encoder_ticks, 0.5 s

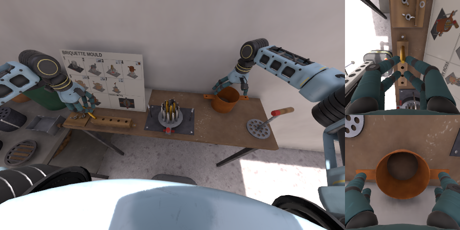R joints 90 34 -96 64 92 -84 -65, 592 -240 916, 0 0 -100, -8 100 0, 112, tips 19 -78 124, 19 77 124, -19 78 124, -19 -77 124. L joints 113 93 -114 112 89 -89 -160, 385 433 940, 0 0 -100, 100 0 0, 9, tips 19 13 132, 19 -12 132, -19 -10 131, -19 11 131. Torso joints 682. Base. Head 7 57. Camera 123 9 1369, 53 6 -84, 12 -99 0
3067,2438,960,2778,3096,1090,1309,112,19,-78,124,19,77,124,-19,78,124,-19,-77,124,3332,3102,754,3327,3059,1033,229,9,19,13,132,19,-12,132,-19,-10,131,-19,11,131,682,0,0,2048,2126,2701

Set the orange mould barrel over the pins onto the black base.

3043,2431,957,2768,3087,1112,1307,112,19,-74,126,19,73,127,-19,75,126,-19,-73,127,3331,3102,754,3328,3059,1033,229,0,19,2,128,19,4,125,-19,4,125,-19,-4,125,682,0,0,2048,2126,2701
